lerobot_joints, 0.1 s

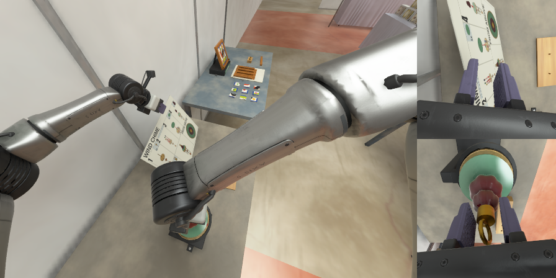R joints 130 5 -113 124 -62 56 116, 305 38 353, 0 0 -100, -24 -97 0, 35. L joints 97 30 -97 71 -88 56 9, 725 161 353, 46 -30 -84, -54 -84 0, 25. Torso joints 408. Base. Camera 234 -7 749, 60 -6 -79, -9 -100 0
{"right_j1.pos": 130.0, "right_j2.pos": 5.3, "right_j3.pos": -112.9, "right_j4.pos": 124.4, "right_j5.pos": -62.0, "right_j6.pos": 55.6, "right_j7.pos": 115.6, "right_grip.pos": 37, "left_j1.pos": 97.1, "left_j2.pos": 30.4, "left_j3.pos": -97.4, "left_j4.pos": 70.8, "left_j5.pos": -87.6, "left_j6.pos": 55.6, "left_j7.pos": 8.6, "left_grip.pos": 26, "t1.pos": 407.5, "forward.pos": 0.0, "left.pos": 0.0, "turn_left.pos": 0.0}

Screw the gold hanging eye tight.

{"right_j1.pos": 125.4, "right_j2.pos": 7.0, "right_j3.pos": -109.1, "right_j4.pos": 124.4, "right_j5.pos": -65.6, "right_j6.pos": 60.5, "right_j7.pos": 92.0, "right_grip.pos": 37, "left_j1.pos": 97.1, "left_j2.pos": 30.4, "left_j3.pos": -97.4, "left_j4.pos": 70.8, "left_j5.pos": -87.7, "left_j6.pos": 55.6, "left_j7.pos": 8.7, "left_grip.pos": 26, "t1.pos": 407.5, "forward.pos": 0.0, "left.pos": 0.0, "turn_left.pos": 0.0}
